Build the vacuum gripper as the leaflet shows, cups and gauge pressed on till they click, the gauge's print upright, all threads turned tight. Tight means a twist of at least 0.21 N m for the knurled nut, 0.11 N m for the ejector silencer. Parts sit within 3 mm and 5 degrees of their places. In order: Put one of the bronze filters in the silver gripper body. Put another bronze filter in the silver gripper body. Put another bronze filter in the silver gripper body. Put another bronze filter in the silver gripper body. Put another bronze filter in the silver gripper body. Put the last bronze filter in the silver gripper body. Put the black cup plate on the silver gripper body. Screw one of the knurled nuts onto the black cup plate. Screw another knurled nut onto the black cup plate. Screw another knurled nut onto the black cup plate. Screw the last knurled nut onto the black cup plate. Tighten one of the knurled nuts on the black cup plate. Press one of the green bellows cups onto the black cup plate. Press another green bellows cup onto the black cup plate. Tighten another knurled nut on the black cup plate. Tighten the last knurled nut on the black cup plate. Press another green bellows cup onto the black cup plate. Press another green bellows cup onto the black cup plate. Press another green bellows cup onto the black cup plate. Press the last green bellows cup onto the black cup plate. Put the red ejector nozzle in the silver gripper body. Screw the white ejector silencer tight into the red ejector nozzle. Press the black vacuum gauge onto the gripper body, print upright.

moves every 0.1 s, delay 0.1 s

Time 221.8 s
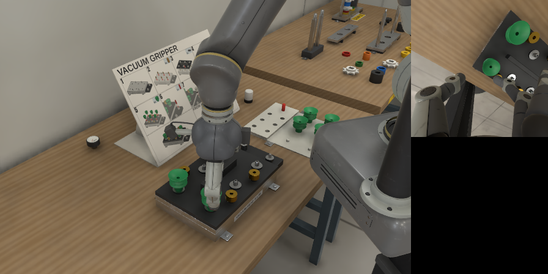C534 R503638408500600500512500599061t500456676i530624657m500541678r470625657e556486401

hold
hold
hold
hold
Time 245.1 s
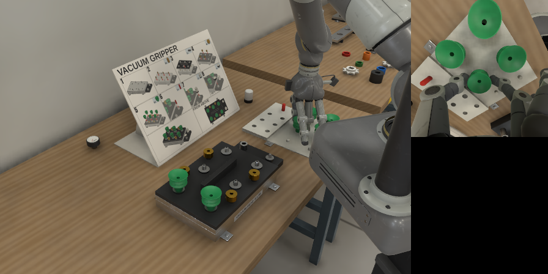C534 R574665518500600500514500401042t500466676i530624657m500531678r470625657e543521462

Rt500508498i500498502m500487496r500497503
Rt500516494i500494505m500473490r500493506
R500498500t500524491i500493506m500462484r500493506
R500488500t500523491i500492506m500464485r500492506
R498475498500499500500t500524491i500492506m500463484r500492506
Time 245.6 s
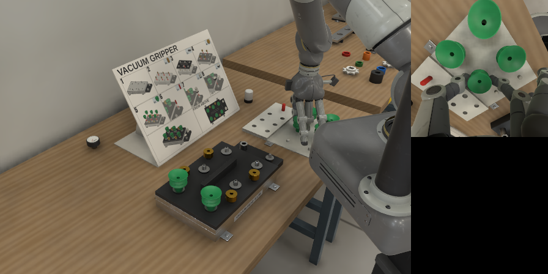C534 R574665518500600500514500401037t500469676i530620661m500530678r470619661e543521461

R491465492500495500500i500492506r500492506
R483462485500491500500t500523492i500492505r500492505
R471468474500485500500i500492505r500492505e502469461
R461476465500479500500i500492505r500492505e502471458
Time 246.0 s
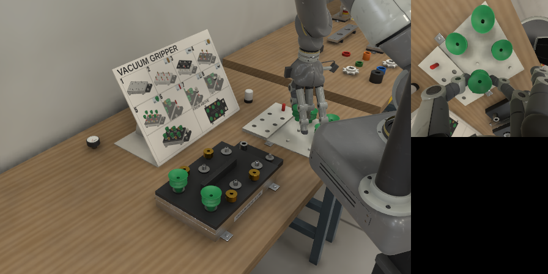C534 R570651515500600501522501402037t500469675i530611668m500530678r470610668e543511451

R456485462500477499500i500492505r500492505e499478460
R453493460499476499500i500492505r500492504
R453498460499476500500i500493504
R454500460499476500500
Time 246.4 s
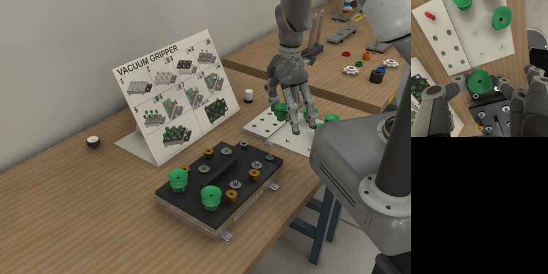C534 R551644498500600501553501415037t500469675i530601674m500530678r470601674e543500433

R454500459499476500500i500498501r500496502
R453500459500476500500
R454500459500476500500
R454500459499476501500
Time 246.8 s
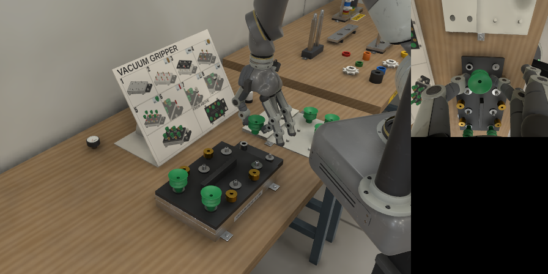C534 R530644480500600501581500441037t500469675i530597676m500530678r470596676e542497420

R454500460499476501500
R455501462499477500500
R459503465500479500500
R466505470500482500500
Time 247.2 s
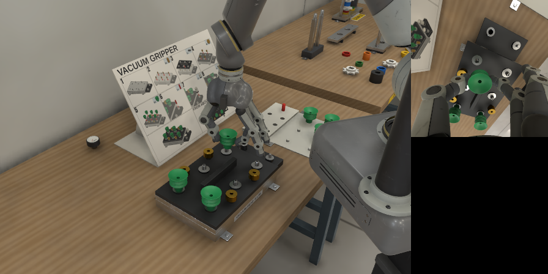C534 R510644462500600500597500474037t500469675i530597676m500530678r470594677e539496410

R475506478499487501500
R483506485499491501500
R492504493
R498501498
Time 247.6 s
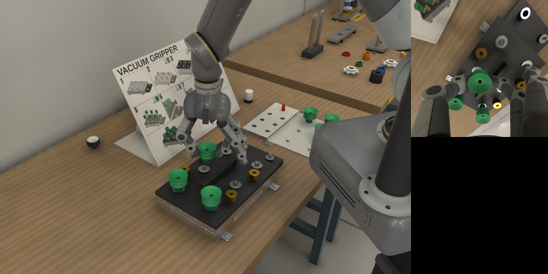C534 R498647452500600500600500496037t500469675i530597676m500530678r470594677e536499405

hold
hold
hold
Rt500528490m500456480r500501499
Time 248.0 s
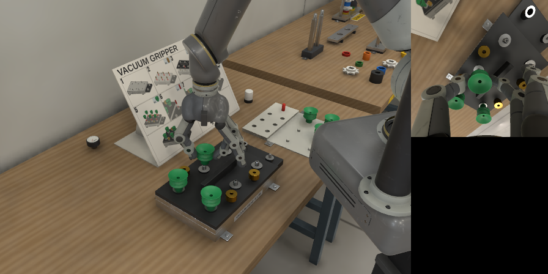C534 R497647451500600500600500496037t500469675i530597676m500530678r470594677e536499405

R499502501500499499500t500537483m500444467
R498504502t500539481m500442465
R498505501i500499500
R500505500
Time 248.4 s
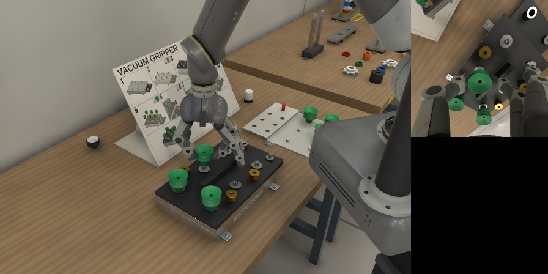C534 R496648452501600500600499497036t500470675i530597676m500529678r470595676e534500406

R501505500
R501505500t500538482i500499500r500499500
R500505500
R500505500
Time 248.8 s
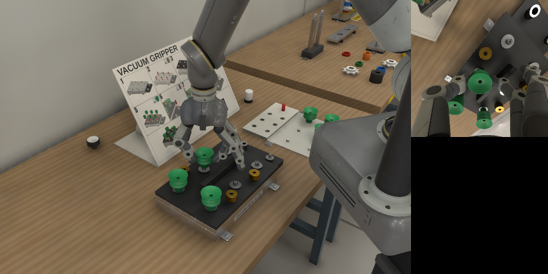C534 R497651452501600500600499497036t500470675i530595676m500530678r470595676e533501406

R500505500
R501505500
R501505500
R501506500
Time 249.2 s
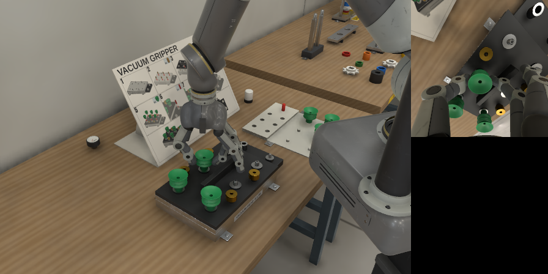C534 R497652452501600500600499497036t500470675i530595676m500530678r470594676e532502407

R501508500
R501510500
R501511501
R501512501
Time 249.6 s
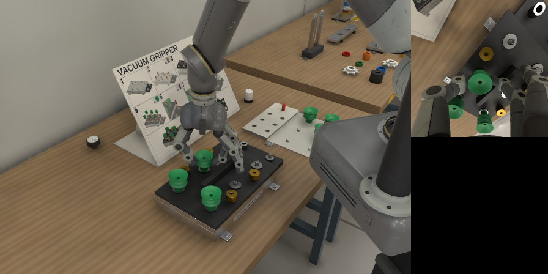C534 R496653452500600500600500497036t500471675i530595676m500530677r470594676e531503407

R501510500
R501508500
R502506501
R501506500
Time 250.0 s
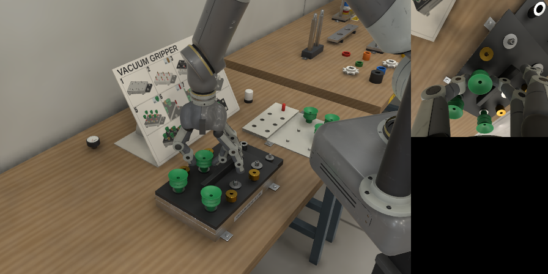C534 R496653452501600500600499497036t500470674i530595676m500529677r470594676e531503407

hold
hold
R500500500
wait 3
R500500500
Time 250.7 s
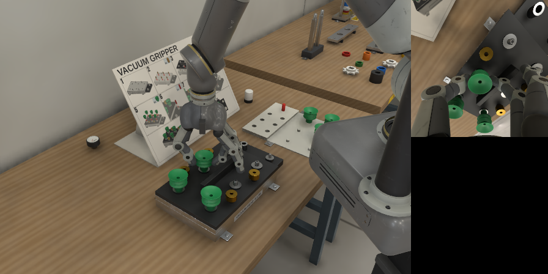C534 R496653452501600500600499497036t500470675i530595676m500529677r470594676e531503407

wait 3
R501503501t500534486m500449474
R501506501500499500500t500515496m500476493
R501506501t500499500m500500501
Rt500498500m500501500
Rt500497500m500502500
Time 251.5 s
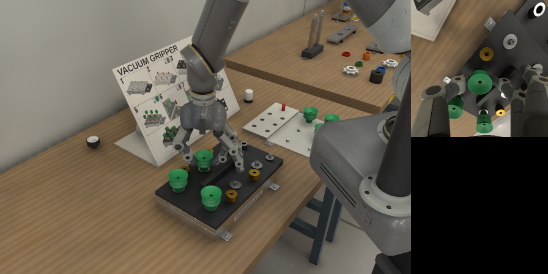C534 R496653452501600500600499498038t500469675i530595676m500530677r470594676e531503407

R501504500t500497500m500503500
R501501500t500489500i500512494m500510500r500512494
R501498500t500486501i500520489r500517491
R500488500t500489501i500520488m500510501r500521488
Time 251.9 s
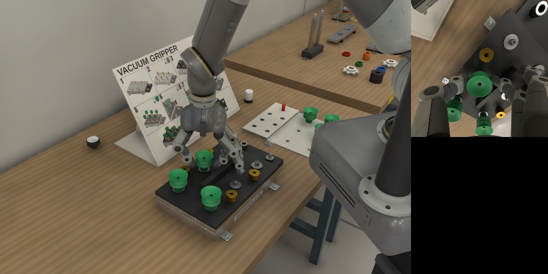C534 R497654452501600500600499498046t500465675i530597675m500534678r470596675e530504408

R501477500t500495501i500516489m500508501r500515490
R505473502i500511491m500504500r500512492
R511478506i500508493m500501500r500509493
R523486514i500505496m500499500r500506495
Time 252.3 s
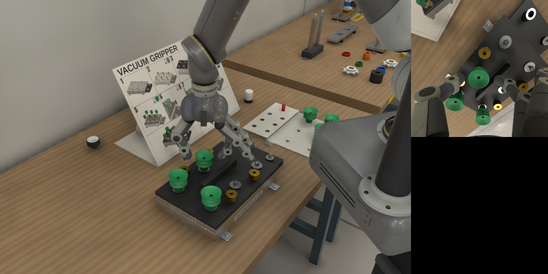C534 R498646452501600500600499498065t500455676i530619662m500544678r470618662e536499405

R535493522r500503497
R545497527i500501499r500504496
R552499531500501500500
R555499532
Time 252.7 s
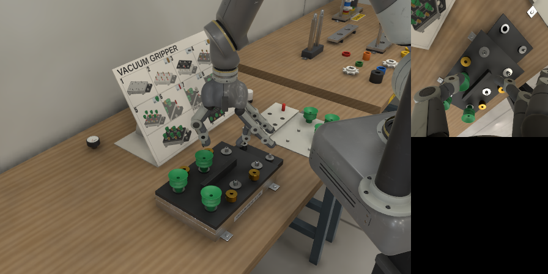C534 R512642461501600500600499498065t500455676i530625657m500543678r470621660e543494411

R554499532i500504496
R554500532i500505496
R554501531
R553500531
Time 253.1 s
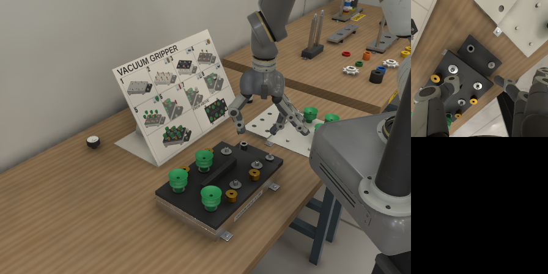C534 R536642475500600500600500498064t500455676i530622660m500543678r470621660e552491422

R554500532501501500500i500501499
R554501532
R554502532
R553506532
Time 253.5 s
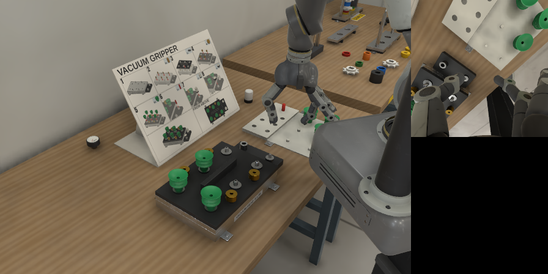C534 R560642489500600500600500497064t500455676i530625657m500543678r470621660e561490434

R551511530
R544516526500501499500
R535520521
R523520513
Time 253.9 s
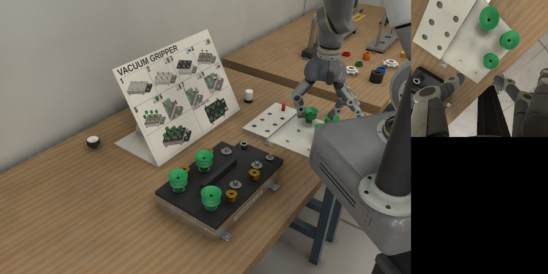C534 R583647502500600500600500496064t500455676i530625657m500543678r470621660e568495449

R514517508
R506510504
hold
hold
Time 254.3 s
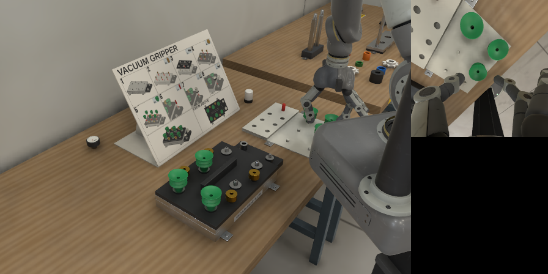C534 R590654506500600500600500496064t500455676i530625657m500543678r470621660e570500458

hold
R499509500500500501500t500504500m500496500r500504497
R498519500t500505500m500495500
R499521501t500505500m500495500
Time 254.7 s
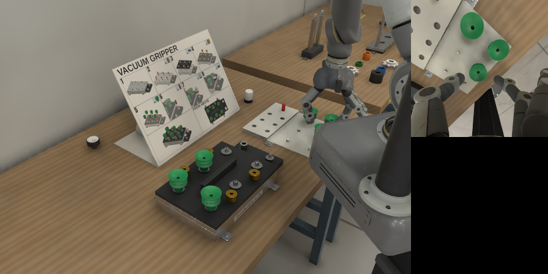C534 R589655506500600500600500496063t500455676i530625657m500542678r470622660e571501460

R499518501t500505500m500495500
R499514500t500505500m500495500
R500511499t500505500m500495500
R500506500t500505500m500495500
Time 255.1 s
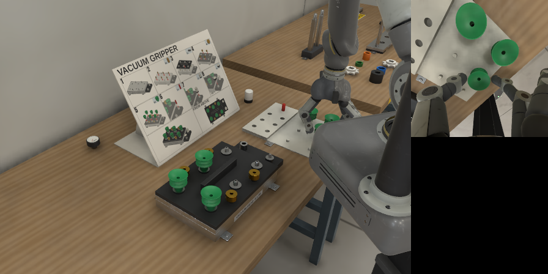C534 R589664506500600500600500496052t500461676i530625657m500536678r470624657e572506466

R500502500t500505500m500495500
Rt500505500m500495500
Rt500505500m500495500
Rt500501500m500498500
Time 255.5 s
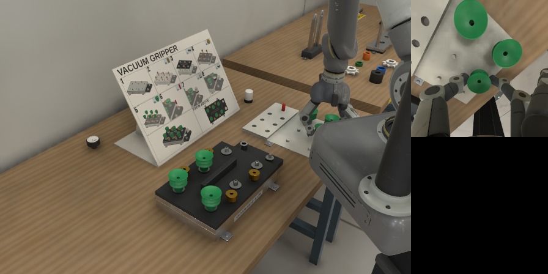C534 R589665506500600500600500496041t500466676i530625657m500530678r470625657e572507467

Rt500509497i500497502m500485495r500497503
R500498500t500518494i500494505m500472489r500493506
R500488500t500524491i500493506m500464484r500493506
R499475499500499500500i500492506m500465485r500492506
R492463493500494500500t500524492i500492506m500464485r500492506
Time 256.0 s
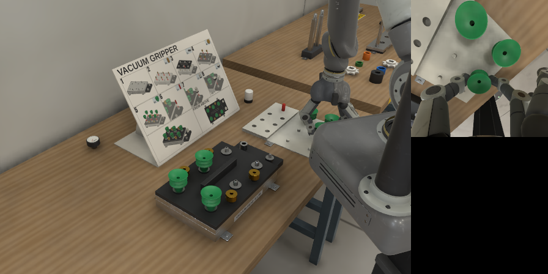C534 R589663507500600500600500496037t500468675i530620661m500528677r470619662e572506465

R483458486500489500500i500492506r500492506
R471462476499481500500i500492505r500492505
R462471468499474500500i500492505r500492505
R456481463500470499500i500492505r500493504
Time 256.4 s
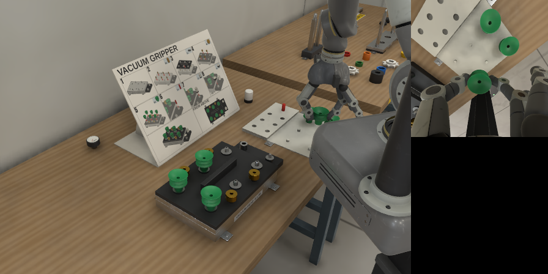C534 R581646500499600501599501513036t500469675i530611668m500528677r470610668e570494449

R454490459500468499500i500492505r500492504
R453496458499467500500i500492504r500493504
R454499458499467500500r500494503
R455500457499467500500r500494503
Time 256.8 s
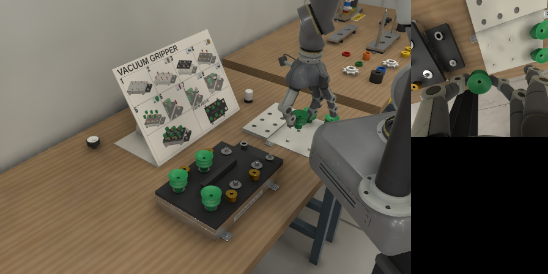C534 R561641483500600501581500558036t500469675i530601674m500528677r470601673e569487433

R455500455499467500500i500496502r500496501
R456500455499468501500
R457500455499468501500i500497501r500498500
R458500455499468500500
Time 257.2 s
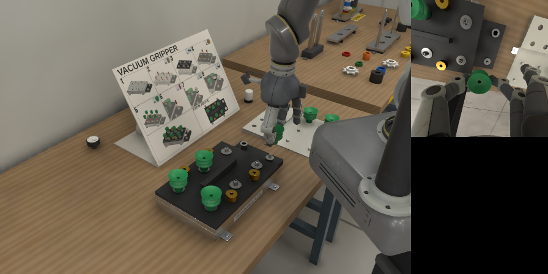C534 R541641463500600500542499591036t500469675i530596676m500528677r470595676e566485423

R459502456499469500500
R463506460499472501500
R470509466499477501500
R479511476499483501500
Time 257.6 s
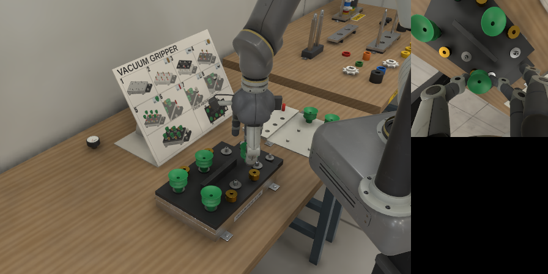C534 R523642444501600500496500600036t500469675i530594676m500528677r470594676e560486417

R487512484500489501500
R494508493500495501500
hold
hold
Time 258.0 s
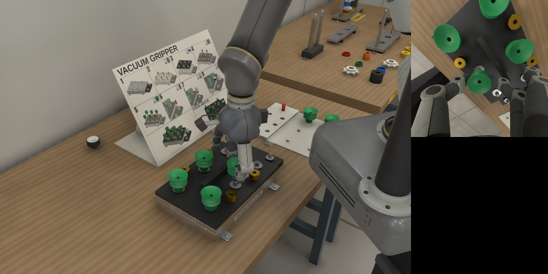C534 R516647436500600501477500597036t500469675i530594676m500528677r470594676e554488416

hold
R500500500
R500501500t500533486i500502499m500450474r500502500
R500503499t500538482i500501500m500444467r500501500
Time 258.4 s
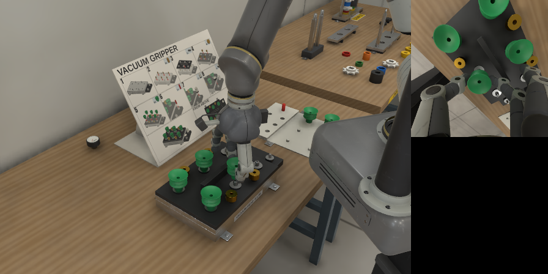C534 R516647436500600500477500597036t500469675i530594676m500528677r470594676e554488417

R500504499501500500500t500539482m500443466
R500505500
R501505500
R500505500
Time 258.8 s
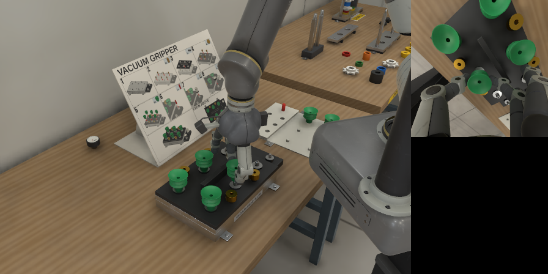C534 R516648436500600501477499597035t500469675i530595676m500528677r470595676e552489416

R500505500
R500506500
R500506500
R500505500
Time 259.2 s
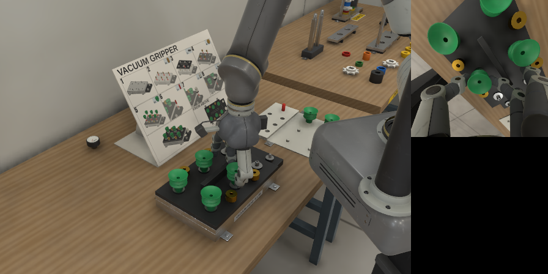C534 R517651436500600501477499597035t500469675i530595676m500528677r470595676e550491417

R500505500
R500505500
R500507500
R500509500
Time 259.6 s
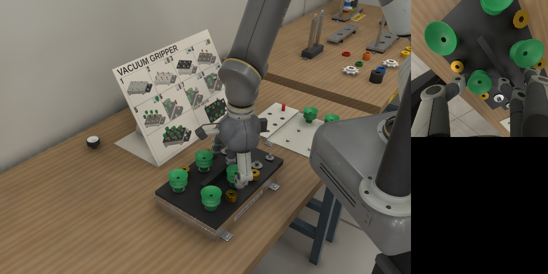C534 R517652436500600501477499597035t500470675i530595676m500528677r470595676e549491418

R500511500
R500513500
hold
R499500501
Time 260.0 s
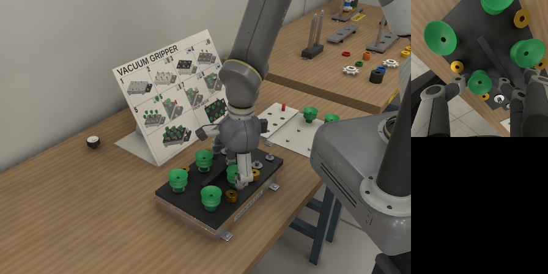C534 R517653436499600501477499597035t500470674i530595676m500529677r470595676e548492418

hold
hold
hold
R499501500
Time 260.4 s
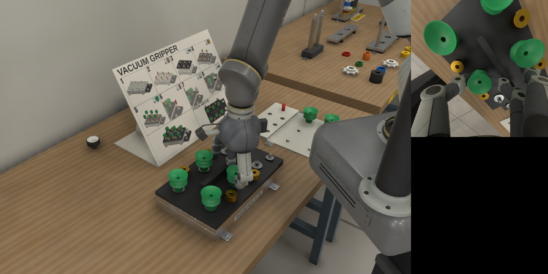C534 R517653436500600501477499597035t500470675i530595676m500528677r470595676e549492418

hold
R500500500
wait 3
Rt500526490m500460482
R500501500500499500500t500506499m500489498
Rt500499500m500501500
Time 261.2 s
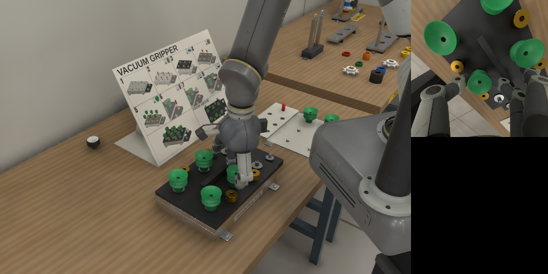C534 R517653436500600501477499597036t500469675i530595676m500529677r470595676e549492418

Rt500498500m500502500
Rt500497500m500503500
Rt500495500i500504498m500505500r500504498
Rt500487500i500507497m500512500r500515492
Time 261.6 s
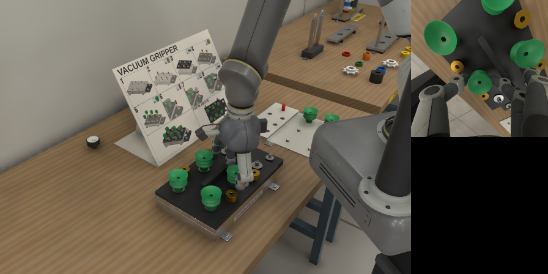C534 R517653436500600501477499597042t500466675i530595676m500532678r470595676e549492418

R500498500t500489500i500522487m500510500r500520489
R500489500t500492501i500524485r500519488
R501479501t500497501i500519486r500514490
R506475507i500510492r500510492
